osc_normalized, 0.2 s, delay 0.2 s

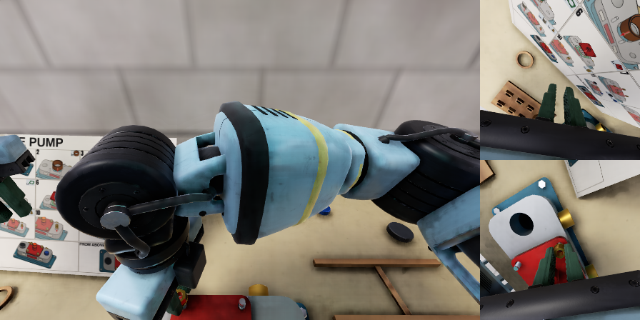R 348 88 117, -1 0 -100, 97 -24 -1, 16. L 441 386 186, 1 0 -100, 50 -87 0, 14. Base. Camera 236 0 409, 86 0 -51, 0 -100 0

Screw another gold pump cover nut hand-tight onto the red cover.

[-0.002, 0.001, -0.041, 0.000, 0.000, 0.000, 1.00, 0.000, 0.000, 0.000, 0.000, 0.000, 0.000, 0.75, 0.000, 0.000, 0.000]
